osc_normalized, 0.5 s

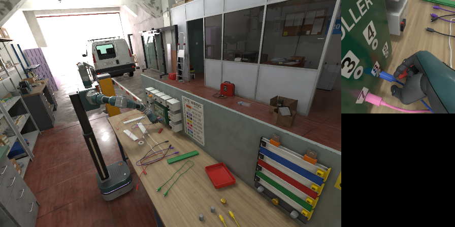R 580 -372 942, 55 17 -82, 0 -98 -20, 8, tips 14 32 123, 19 65 126, 7 45 63, -10 43 56, -22 42 51. Base. Camera -1 -1808 1763, 41 80 -44, 86 -50 -11

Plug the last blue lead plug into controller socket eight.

[0.001, 0.001, -0.006, 0.000, 0.000, 0.000, 0.76, 0.008, -0.019, 0.008, -0.019, 0.007, -0.001, -0.005, -0.010, 0.065, 0.001, -0.022, 0.058, 0.006, -0.022, 0.044, 0.000, 0.000, 0.000]
